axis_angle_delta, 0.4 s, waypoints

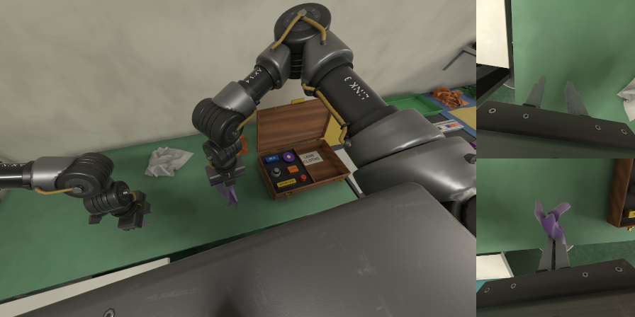R 358 -55 202, 0 0 -100, 8 -100 0, 3. L 358 252 111, 0 -1 -100, 99 -10 0, 36. Base. Camera 119 -20 712, 54 -17 -83, -29 -96 0

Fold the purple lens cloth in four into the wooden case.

right position: 2.5 -8.5 1.6; rotation: 0.12 -0.03 -0.99 1.2; gripper: 0.5
left position: 0.0 0.0 0.0
base: 0.0 0.0 0.0
